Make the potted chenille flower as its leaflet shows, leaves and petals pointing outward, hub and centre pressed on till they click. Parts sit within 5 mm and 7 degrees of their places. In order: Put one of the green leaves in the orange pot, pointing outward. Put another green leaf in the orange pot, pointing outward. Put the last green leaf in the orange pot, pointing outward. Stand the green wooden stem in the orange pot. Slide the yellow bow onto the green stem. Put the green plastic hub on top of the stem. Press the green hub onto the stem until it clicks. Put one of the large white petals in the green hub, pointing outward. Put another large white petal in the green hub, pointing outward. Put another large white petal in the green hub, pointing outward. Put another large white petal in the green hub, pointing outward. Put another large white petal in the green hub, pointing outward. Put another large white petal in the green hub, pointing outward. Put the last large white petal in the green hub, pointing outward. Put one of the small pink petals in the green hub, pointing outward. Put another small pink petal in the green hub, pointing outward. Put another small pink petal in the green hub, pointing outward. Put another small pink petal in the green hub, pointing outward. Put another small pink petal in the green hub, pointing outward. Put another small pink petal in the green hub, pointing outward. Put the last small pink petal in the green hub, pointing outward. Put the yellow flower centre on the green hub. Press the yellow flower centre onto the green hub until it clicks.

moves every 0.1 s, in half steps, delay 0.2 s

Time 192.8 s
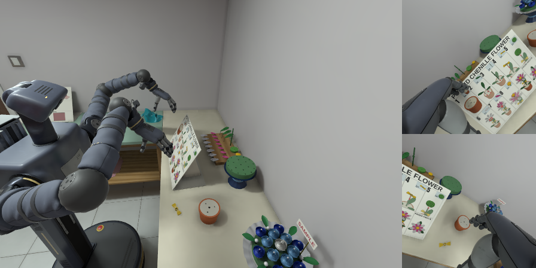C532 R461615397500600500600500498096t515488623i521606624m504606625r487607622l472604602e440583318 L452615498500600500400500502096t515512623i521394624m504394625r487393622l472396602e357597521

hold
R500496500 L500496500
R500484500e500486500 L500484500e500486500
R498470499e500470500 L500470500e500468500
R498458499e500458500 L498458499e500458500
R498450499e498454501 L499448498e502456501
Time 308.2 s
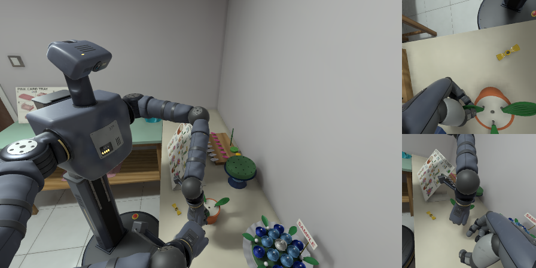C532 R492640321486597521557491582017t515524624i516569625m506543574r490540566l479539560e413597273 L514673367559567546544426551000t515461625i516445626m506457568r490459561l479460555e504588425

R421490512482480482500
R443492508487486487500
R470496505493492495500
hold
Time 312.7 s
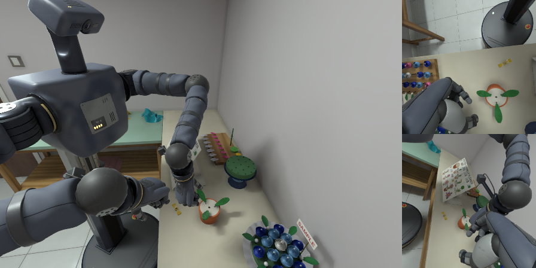C532 R471606324500600501539499592017t515524624i516569625m506543574r490540566l479539560e393562267 L504630359559567546544426551013t515473624i515433625m506457574r490460566l479461560e501552419

R500480500e500474500 L500480502e500476498
hold
R500498500
hold
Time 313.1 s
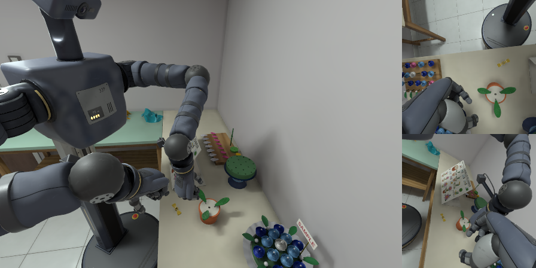C532 R471599324500600500539500592017t515524624i516569625m506543574r490540566l479539560e394554267 L504624359559567546544426551013t515473624i515433625m506457574r490460566l479461560e501544419

hold
L500498500
L502500504500496500500t501502500i500498500
L512508517494486503500
L526516536488474505500t500502500
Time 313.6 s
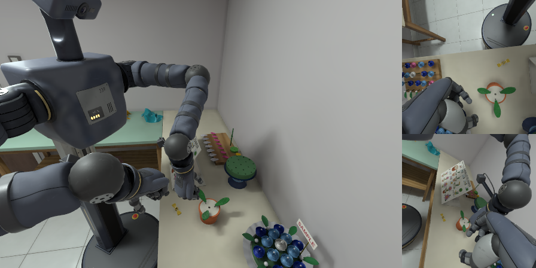C532 R472599324500600501539500592017t515524624i516569625m506543574r490540566l479539560e393554267 L504623359559567546544426551013t515473624i515433625m506457574r490460566l479461560e501544419

L538524560483462506500
L548528579481460506500
L550528591482464504500e523504604
L550524593486472501500
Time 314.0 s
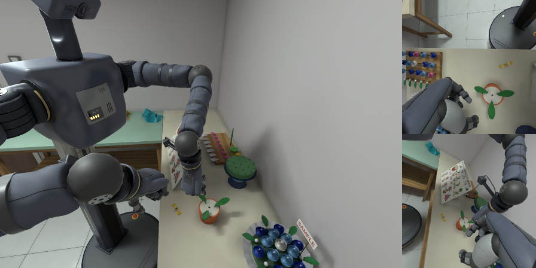C532 R471599323500600501539499592017t515524624i516569625m506543574r490540566l479539560e393554267 L507626364551571549538430561015t515475624i515432625m506457574r490460566l479461560e504546429

L546522594490480501500
L546520596492484501500
L546518598492484499500e494502599
L546514600492484499500
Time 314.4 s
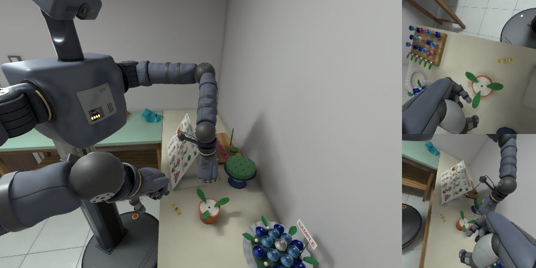C532 R472599324500600501539500592017t515524624i516569625m506543574r490540566l479539560e393554267 L517632384536578551523440576016t515475624i515432625m506457574r490460566l479461560e508548452

L546510600492480499500
L546508600490474499500
L546504600488470497500e469502592
L546502600488466497500e465498586
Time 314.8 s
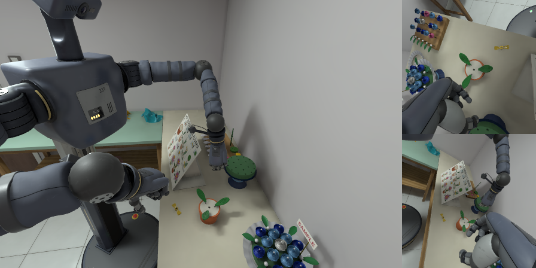C532 R472599324500600501539499592017t515524624i516569625m506543574r490540566l479539560e393554267 L529636408529582550511445583016t515475624i515432625m506457574r490460566l479461560e506549473

L546498598486462497500
L546496598485458495500
L544494598485456493500
L544494598485456491500
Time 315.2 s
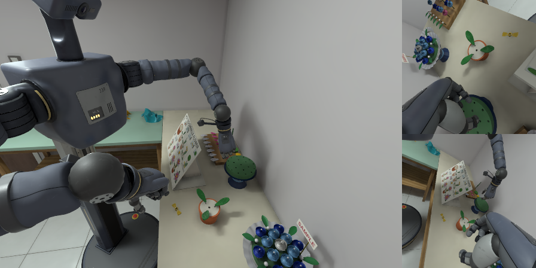C532 R471599324500600501539499592017t515524624i516569625m506543574r490540566l479539560e393554267 L538637430518586547488454588016t515475624i515432625m506457574r490460566l479461560e498550493

L542494598487456491500e455498553
L541498600487458489500
L539500601489462487500
L535504603491468489500
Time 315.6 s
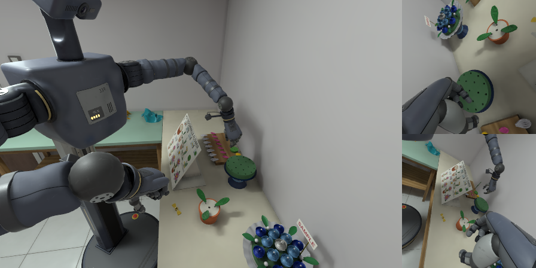C532 R472599324500600501539499592017t515524624i516569625m506543574r490540566l479539560e393554267 L547636451507591541456466583016t515475624i515432625m506457574r490460566l479461560e488551507

L533506605491474489500
L531512605493478489500
L527516604495484486500
L523518604495490486500
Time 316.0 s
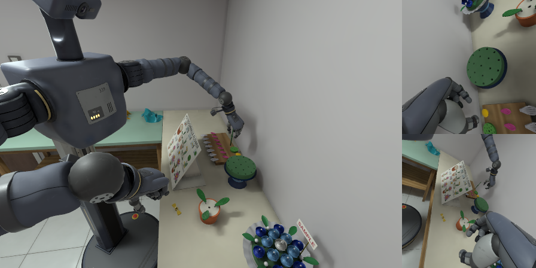C532 R472599324500600501539499592017t515524624i516569625m506543574r490540566l479539560e393554267 L555637474506593535434477572016t515475624i515432625m506457574r490460566l479461560e479553516

L519520607495494488500
L515520607496496484500
L509514606496496478500
L502512596496496476500
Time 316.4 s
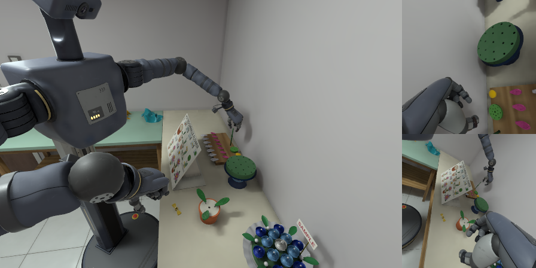C532 R472599324500600501539499592017t515524624i516569625m506543574r490540566l479539560e393554267 L560640494510594532427486566016t515475624i515432625m506457574r490460566l479461560e473555521

L499518566498498478500
L500522536500498484500
L501516514
L502504502
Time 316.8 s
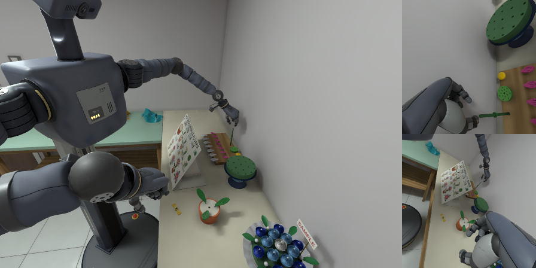C532 R471599324500600500539500592017t515524624i516569625m506543574r490540566l479539560e393554267 L562644516525592529423501564016t515475624i515432625m506457574r490460566l479461560e467556524

hold
hold
hold
L505522506
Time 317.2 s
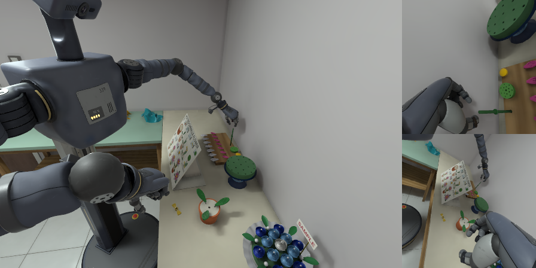C532 R472599324500600501539500592017t515524624i516569625m506543574r490540566l479539560e393554267 L563646518528591530423503564016t515475624i515432625m506457574r490460566l479461560e467557524

L509542511
L513548511
L513544513500500498500
L509536511
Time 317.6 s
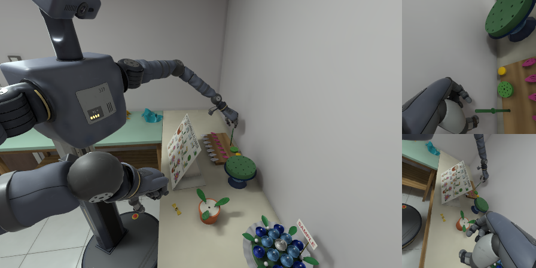C532 R471599324500600500539499592017t515524624i516569625m506543574r490540566l479539560e393554267 L563649519528591530423503564016t515475624i515432625m506457574r490460566l479461560e470560522

L505526510
L502512504
hold
hold
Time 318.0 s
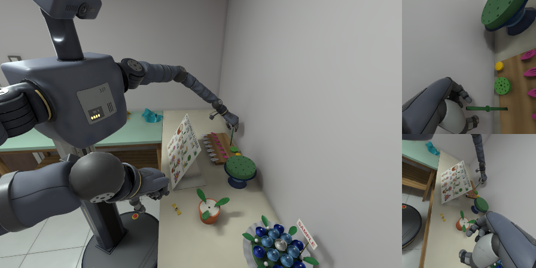C532 R472599324500600500539500592017t515524624i516569625m506543574r490540566l479539560e393554267 L566659522528591529423503564016t515475624i515432625m506457574r490460566l479461560e473567519

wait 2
Lt500494500i500505500
hold
Li500505500
Lt500495500i500505500
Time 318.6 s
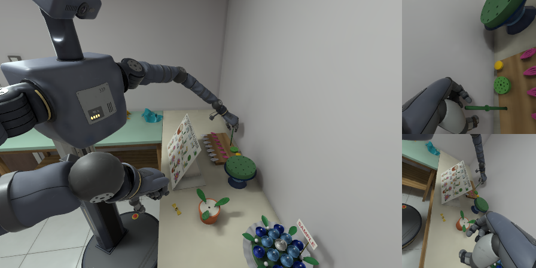C532 R472599324500600501539500592017t515524624i516569625m506543574r490540566l479539560e393554267 L566659522528591530423503564016t515475624i515432625m506457574r490460566l479461560e473568519

Lt500496500i500505500
Lt500496500i500506500
Lt500495500i501506500
Lt500495500i501506500
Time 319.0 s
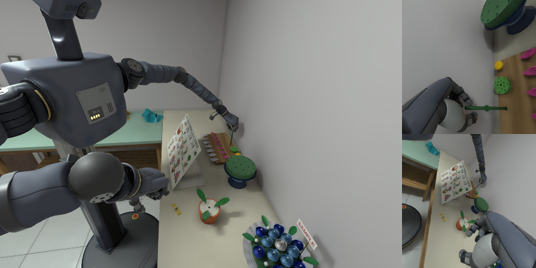C532 R472599324500600501539500592017t515524624i516569625m506543574r490540566l479539560e393554267 L566659522528591530423503564004t515467625i516439626m506457574r490460566l479461560e473568519

Lt500495500i501506500
Lt500497499i500504499
Lt501496498i501505497m500500498r500499498l500500498
Lm500500497r500500497
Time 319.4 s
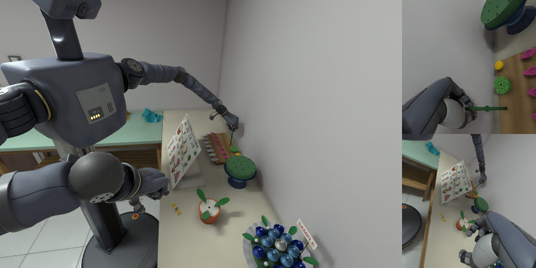C532 R472599324500600501539500592017t515524624i516569625m506543574r490540566l479539560e393554267 L566659522528591530423503564000t515464625i516444627m506457574r490460566l479461560e473567519

Li501503498m500500497l500500497
Lm500500497r500500497
hold
Lm500500498r500499498l500499498
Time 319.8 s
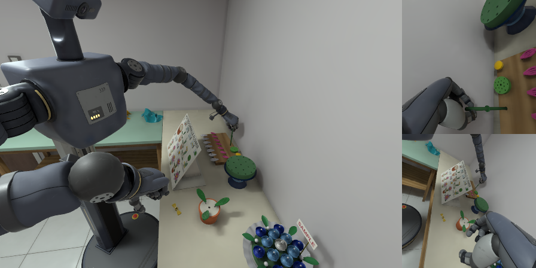C532 R472599324500600501539500592017t515524624i516569625m506543574r490540566l479539560e393554267 L566659522528591530423503564000t515464624i516445625m506457572r490460564l479461558e473568519

hold
L500494500
L500486500
L500480500
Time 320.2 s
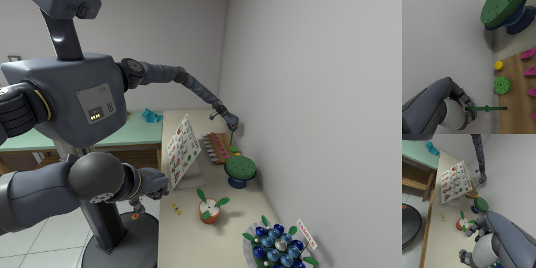C532 R472599324500600501539500592017t515524624i516569625m506543574r490540566l479539560e393554267 L566659522528591530423503564000t515463624i516444626m506456569r490459561l478460555e473568519

L500478498
L499478490498502504500
L501476474497504510500
L503470449496508519500
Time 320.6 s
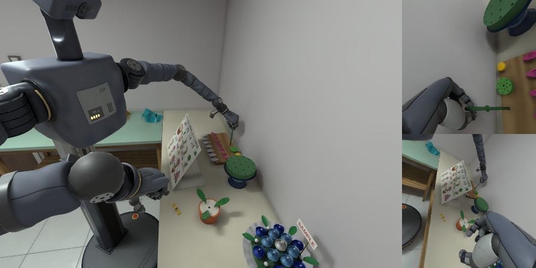C532 R472599324500600501539500592017t515524624i516569625m506543574r490540566l479539560e393554267 L566655522528591530423503564000t515463624i516444626m506457569r490459561l478460555e472565520

L505456431496512524500
L506444419496516524500
L506436417494520519500
L506432421491524513500
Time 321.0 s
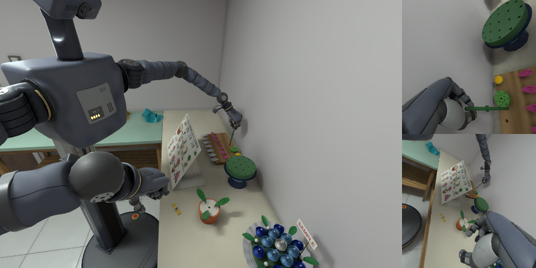C532 R472599324500600500539500592017t515524624i516569625m506543574r490540566l479539560e393554267 L566647509517595525428494569000t515463624i516444626m506457569r490459561l478460555e474560519

L506426423490528505500
L506426423490530497500
L504428421487528493500
L497436416489524489500
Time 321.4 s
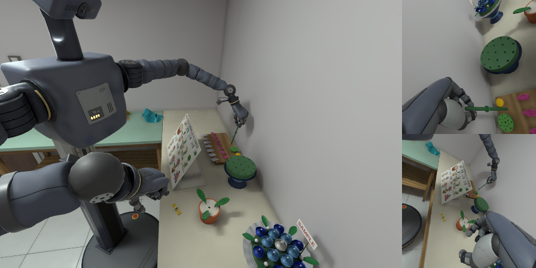C532 R472599324500600500539500592017t515524624i516569625m506543574r490540566l479539560e393554267 L568632492514598517443494582000t515463624i516444626m506457569r490459561l478460555e477556518

L487450409491520489500
L478464404493516489500
L472476400495510488500
L465486399497504488500
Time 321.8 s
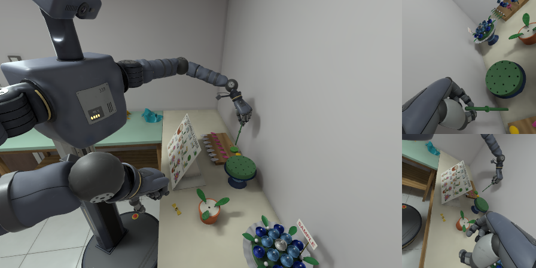C532 R472599324500600501539500592017t515524624i516569625m506543574r490540566l479539560e393554267 L567619472524597507458504591000t515463624i516444626m506457569r490459561l478460555e476555518

L461494397499502488500
L457500398501500488500
L455504398501500488500
L456506400501502490500
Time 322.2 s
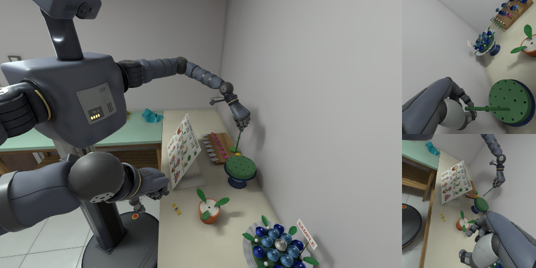C532 R472599324500600500539500592017t515524624i516569625m506543574r490540566l479539560e393554267 L559617450533594505462509592000t515463624i516444626m506457569r490459561l478460555e476554519

L456508400503504494500e535502470
L456510402504508496500e540504462
L454510402504510496500e542508457
L452512404504514498500e543512451
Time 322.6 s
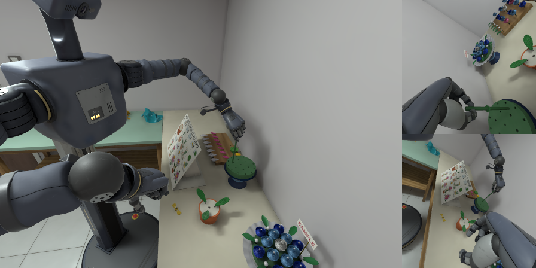C532 R471599324500600500539500592017t515524624i516569625m506543574r490540566l479539560e393554267 L551618431539592506464509593000t515463624i516444626m506457569r490459561l478460555e481555514

L450512405504518502500e543510449
L450514407504522504500e544508441
L450516409505524506500e544506435
L449522411505526506500e541506431
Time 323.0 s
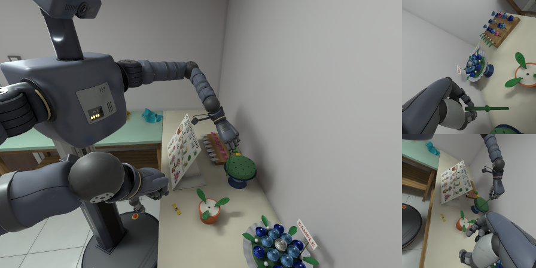C532 R472599324500600500539500592017t515524624i516569625m506543574r490540566l479539560e393554267 L539621407540592504476506597000t515463624i516444626m506457569r490459561l478460555e491557504

L445528413504526504500e537512430
L442540424502522500500
L442554440500518496500
L454560461497512494500
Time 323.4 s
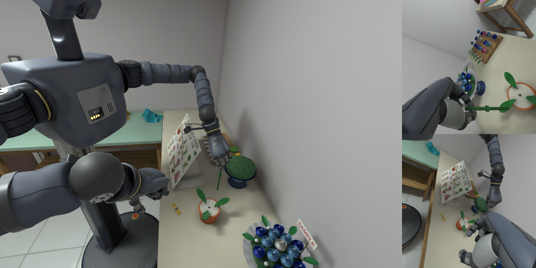C532 R472599324500600500539500592017t515524624i516569625m506543574r490540566l479539560e393554267 L529625389538593500493502600000t515463624i516444626m506457569r490459561l478460555e500559489

L476556484
L494540497
L500518502
hold
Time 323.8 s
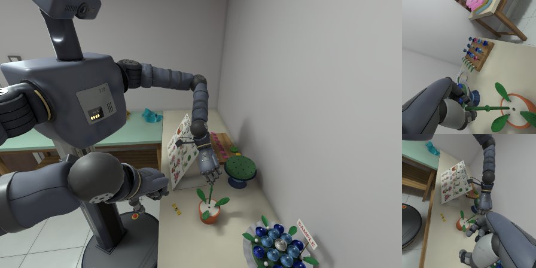C532 R471599324500600501539499592017t515524624i516569625m506543574r490540566l479539560e393554267 L520637380540591497502503600000t515463624i516444626m506457569r490459561l478460555e501568481

hold
hold
L500510502
L500518504
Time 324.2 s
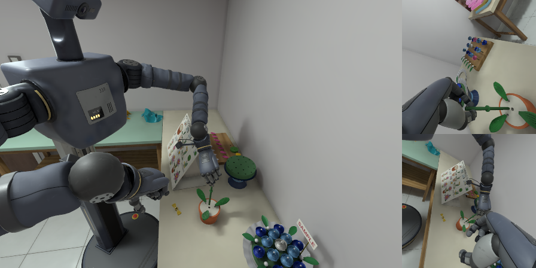C532 R472599324500600501539500592017t515524624i516569625m506543574r490540566l479539560e393554267 L520640380540591496502503600000t515463624i516444626m506457569r490459561l478460555e501570481

L500518502
L502514500
L500512500
L498510500
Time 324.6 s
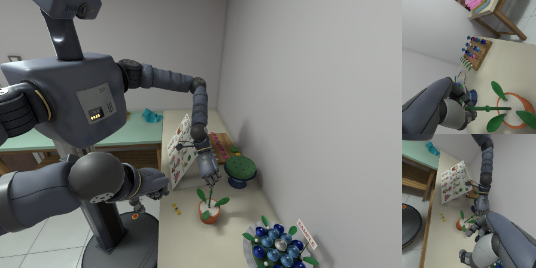C532 R472599324500600501539500592017t515524624i516569625m506543574r490540566l479539560e393554267 L520643380540591496502503600000t515463624i516444626m506457569r490459561l478460555e501572481

L500508500
L500508500
L500510500
L500508500
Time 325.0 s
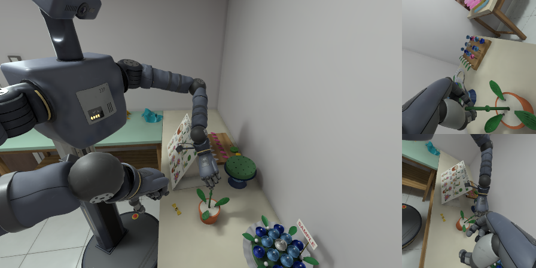C532 R471599324500600501539500592017t515524624i516569625m506543574r490540566l479539560e393554267 L520645380540591496502503600000t515463624i516444626m506457569r490459561l478460555e500573481

L500504500
hold
hold
L498510500500500498500
L498520500
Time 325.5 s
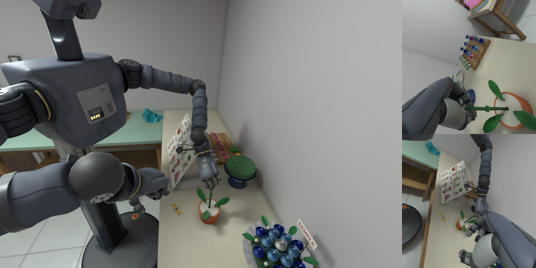C532 R472599324500600501539500592017t515524624i516569625m506543574r490540566l479539560e393554267 L520647380540591496502503600000t515463624i516444626m506457569r490459561l478460555e500574481

L498526500
L498528498502500500500
L500524500
L500518500
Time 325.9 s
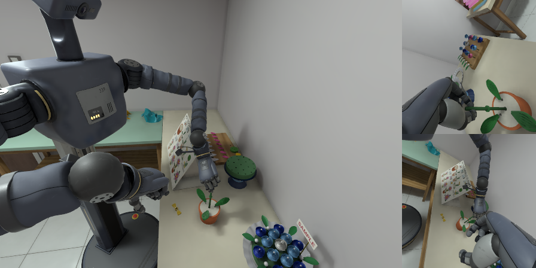C532 R472599324500600501539500592017t515524624i516569625m506543574r490540566l479539560e393554267 L520650380541591496502503600000t515463624i516444626m506457569r490459561l478460555e500577480

hold
hold
hold
Lt501497499
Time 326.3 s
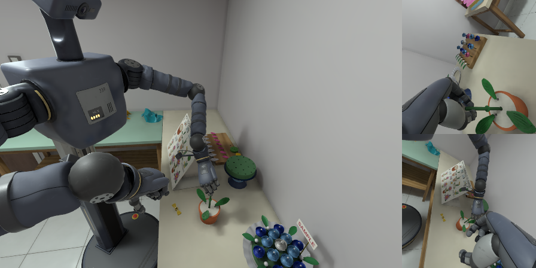C532 R472599324500600501539500592017t515524624i516569625m506543574r490540566l479539560e393554267 L520654380541591497502502600000t515463624i516444626m506457569r490459561l478460555e499579479

Lt500499500i500501500
Lt500501500i500499500
Lt500502500i500498500
Lt500503500i500497500
Lt500504500i499495500
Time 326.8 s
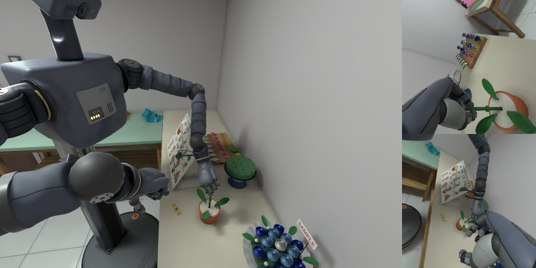C532 R472599324500600501539500592017t515524624i516569625m506543574r490540566l479539560e393554267 L520654380541591497502502600000t515464624i516443626m506457569r490459561l478460555e499579479

Lt500509500i499489500m500500502r500500502l500500502
Lr500501503
Lm500500502r500501504
Lm500500502r500500502l500500502
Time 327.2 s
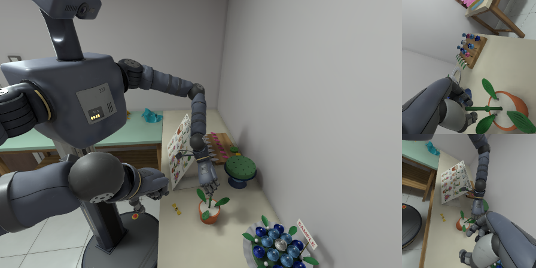C532 R472599324500600501539500592017t515524624i516569625m506543574r490540566l479539560e393554267 L520654380541591497502502600004t515468624i516440626m506457569r490459561l478460555e499579479

Lm500500502r500500502
Lm500500502
L498498500m500500502
L494486501m500500502r500500501l501501502
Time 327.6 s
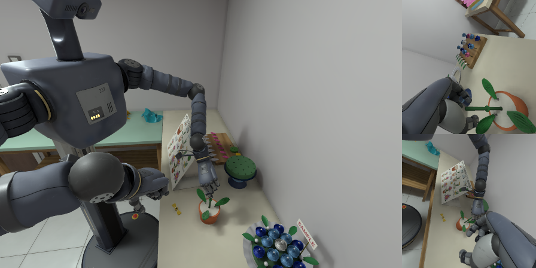C532 R472599324500600501539500592017t515524624i516569625m506543574r490540566l479539560e393554267 L520654380541591497502502600015t515474624i516431626m506457571r490460564l478460557e499579479

L492470501
L490464501l500501501e505478506
L492466501e505478506
L494480501e502488504
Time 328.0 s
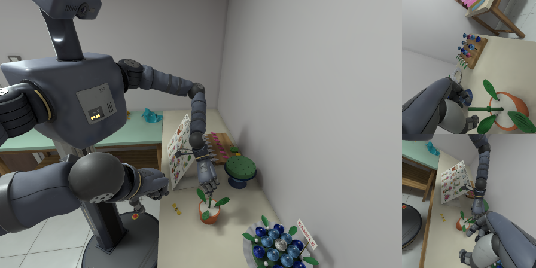C532 R472599324500600501539500592017t515524624i516569625m506543574r490540566l479539560e393554267 L519651380541591497502502600016t515475624i516431626m506457574r490460566l479461560e499578480

Ll501500500e500498502
L500500500
hold
hold
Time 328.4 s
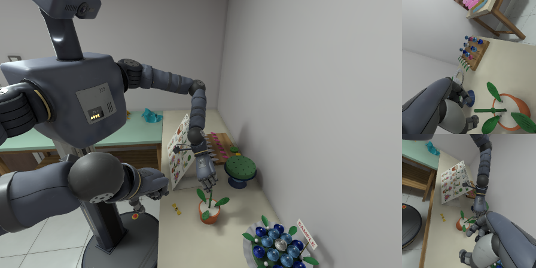C532 R471599324500600501539500592017t515524624i516569625m506543574r490540566l479539560e393554267 L517646380541591497502502600016t515475624i516431626m506457574r490460566l478461560e500575481

Lt500503501i499497501
Lt500513502i499486502
Lt500526501i499473500
Lt500532498i500469497
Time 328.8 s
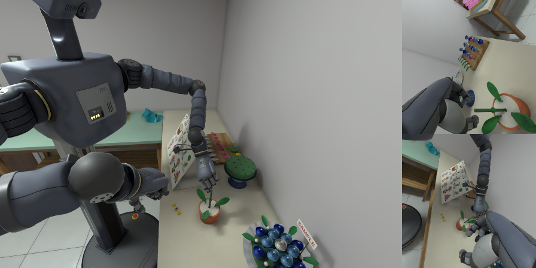C532 R472599324500600501539500592017t515524624i516569625m506543574r490540566l479539560e393554267 L517646380541591497502502600017t515475624i515430626m506457574r490460566l479461560e500575481

Lt500525497i501478496
Lt500514497i501489497
hold
hold
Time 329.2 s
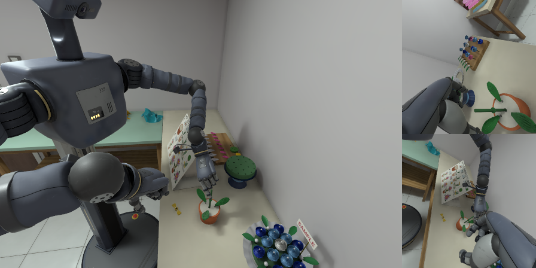C532 R472599324500600501539500592017t515524624i516569625m506543574r490540566l479539560e393554267 L517646380541591497502502600059t515503625i515401626m506457574r490460566l479461560e500575481

hold
hold
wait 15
L482512504488500505500t500489501i500506501
L465522508477500510500t500484501i499512501
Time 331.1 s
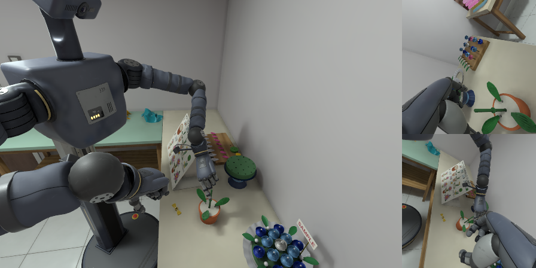C532 R472599324500600501539500592017t515524624i516569625m506543574r490540566l479539560e393554267 L517646380541591497502502600071t515512623i515396624m506457574r490460566l479461560e500575481

L459522516464498518500t500484497i500512500
L462516520454490521500t500488491
L466516520461472516500t501487483i500508489e424578558
L469518513477456508500i501512482e421586534
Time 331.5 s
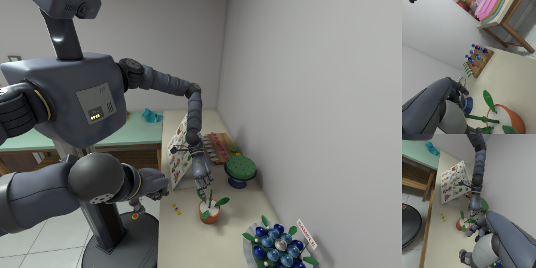C532 R472599324500600501539499592017t515524624i516569625m506543574r490540566l479539560e393554267 L510650381532592479499523597047t515495623i515410626m506457574r490460566l479461560e494581488

L471518507486444503500t501489491i501510484e421592510
L472522505492438501500t500491497i501509492
L473522507498436500500t500495499i500503498
L473522507500436502500t500497500i500505500
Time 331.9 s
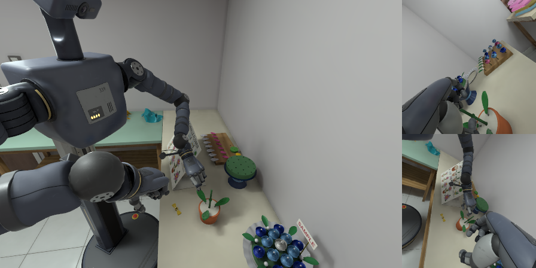C532 R472599324500600501539500592017t515524624i516569625m506543574r490540566l479539560e393554267 L504654384535590474465538586027t516481607i516423608m506457574r490460566l479461560e478599496

L473522507501436506500i501504500
L471524507501438510500e441568436
L468524505500440520500e449554435
L468524505499446528500t500501499i500503499r500500499l500500499
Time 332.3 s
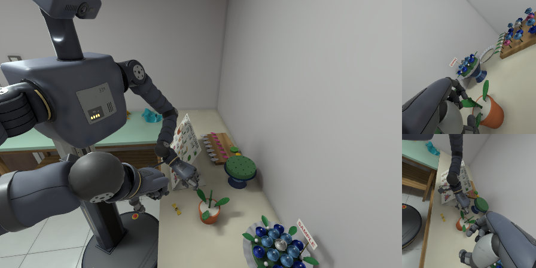C532 R471599324500600501539500592017t515524624i516569625m506543574r490540566l479539560e393554267 L499659386540591489433537564020t516477607i517428608m506457574r490460566l479461560e462617488

L469526507496450535500i500501500r499500500l500501500
L467530509490454539500t500500499i500502499l500500499
L467534511489452533500t501499500i500499500l500500501
L467538511492444523500e449524457
